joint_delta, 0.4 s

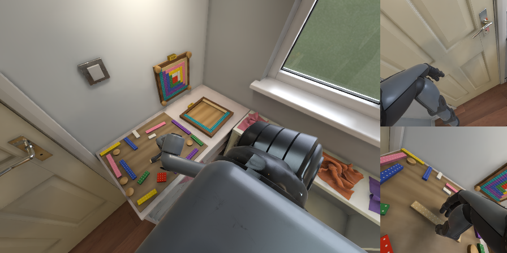R joints -20 21 -22 121 -13 -67 45, 430 -253 48, -1 0 -100, 95 -30 -1, 29, tips 17 24 124, 26 69 124, 6 70 125, -13 40 67. L joints 1 45 24 119 49 -90 5, 495 472 290, 0 0 -100, -100 0 0, 96, tips 17 13 122, 29 -106 123, 6 -107 125, -18 -107 121. Torso joints 744. Base. Head -50 51. Camera 99 -59 693, 40 -49 -78, -77 -64 0

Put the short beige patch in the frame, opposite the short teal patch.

R500494495466488528508499t500501500i500499500m500499500r500500500 B500500500 E501500
